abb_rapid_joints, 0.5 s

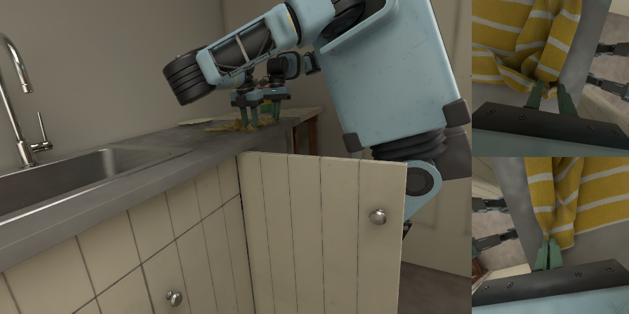R joints 93 43 -88 129 74 -80 -2, 358 -116 931, 5 18 -98, 100 -5 4, 2. L joints 85 32 -78 122 71 -90 -6, 372 67 934, 4 -16 -99, -100 4 -4, 28. Torso joints 469. Base. Camera -94 836 1064, 56 -78 -26, -83 -55 -12
T_ROB_R: MoveAbsJ [92.8,42.9,-87.8,128.7,74.0,-80.3,-1.7], vmax, fine, tool0;
T_ROB_R: g_MoveTo 2.3;
T_ROB_L: MoveAbsJ [85.1,31.9,-78.0,121.8,71.5,-90.1,-6.2], vmax, fine, tool0;
T_ROB_L: g_MoveTo 28.3;
Set_torso [469.1];
Set_base [0.0,0.0,0.0];

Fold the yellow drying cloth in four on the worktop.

T_ROB_R: MoveAbsJ [92.9,42.9,-87.8,128.7,74.1,-80.3,-1.8], vmax, fine, tool0;
T_ROB_R: g_MoveTo 0.0;
T_ROB_L: MoveAbsJ [90.6,31.4,-73.8,120.8,78.5,-93.7,-3.6], vmax, fine, tool0;
Set_base [-0.1,0.0,0.0];
